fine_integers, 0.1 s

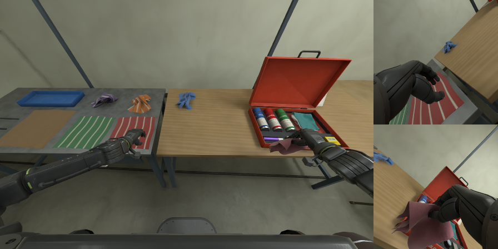R 438 -453 192, 48 -2 -88, 88 -5 48, 0, tips 13 29 105, 19 42 106, 2 41 107, -10 39 103, -24 40 92. L 495 230 102, 33 -6 -94, -92 17 -34, 24, tips 12 -21 104, 18 -58 105, 3 -57 105, -10 -58 102, -23 -60 91. Base. Head 0 49. Camera 130 -1 637, 66 0 -75, 0 -100 0
43801,-45307,19173,19907,18854,4875,0,1274,2942,10538,1861,4242,10562,187,4097,10653,-1031,3882,10275,-2364,4011,9207,49547,23031,10201,-18487,22261,-3857,2426,1232,-2071,10398,1777,-5780,10539,343,-5735,10506,-1031,-5783,10187,-2336,-6017,9135,0,0,0,16,8513

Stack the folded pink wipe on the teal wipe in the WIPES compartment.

43194,-47175,19185,19987,18806,4678,51,1359,4599,9981,1720,3431,10273,346,3497,10360,-1015,3887,10238,-2356,4007,9206,49544,23046,10187,-18498,22265,-3871,2399,1214,-2052,10400,1782,-5728,10457,371,-5785,10513,-1033,-5828,10190,-2328,-6003,9134,9,-18,-1,37,8503
